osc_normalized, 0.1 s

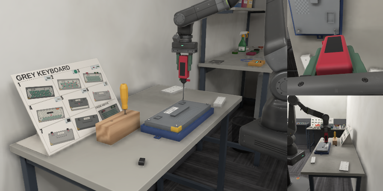R 469 135 210, 0 0 -100, 93 36 0, 42. Base. Camera -374 1085 448, 74 -61 -28, -64 -77 -2

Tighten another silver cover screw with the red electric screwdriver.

[0.002, 0.003, -0.003, 0.000, 0.000, 0.000, 0.49, 0.000, 0.000, 0.000]
